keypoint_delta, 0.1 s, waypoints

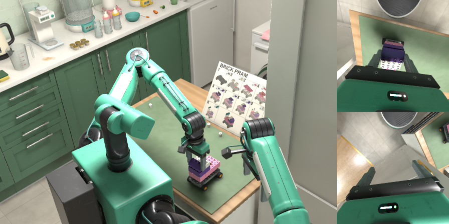R 191 962 932, 0 100 0, -28 0 96, 110. L 19 1181 1277, 1 100 1, -70 0 71, 63. Base. Camera 1314, -5 58 81, 100 8 0

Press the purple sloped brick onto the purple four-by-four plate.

R501500499498501501499500501 L500510500506500492494500508 B500500500
